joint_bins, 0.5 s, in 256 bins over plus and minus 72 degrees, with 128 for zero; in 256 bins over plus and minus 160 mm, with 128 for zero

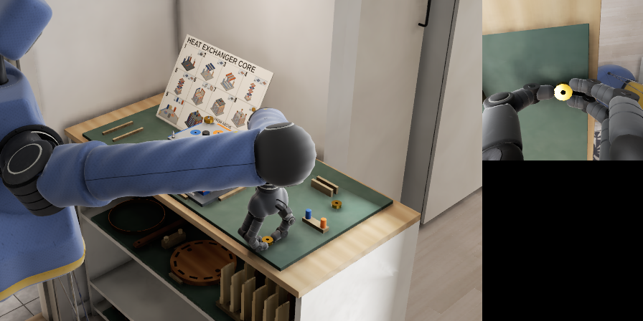R joints 118 47 -126 125 -68 7 -22, 622 -274 14, 0 0 -100, -100 -9 0, 19, tips 0 -23 158, 15 20 160, -15 17 159. Torso joints 608. Camera -184 -1652 1247, 40 75 -52, 89 -46 0

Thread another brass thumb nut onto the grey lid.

130 128 129 128 127 130 128 8 128 129 128 128 128 128 128 127 128 128
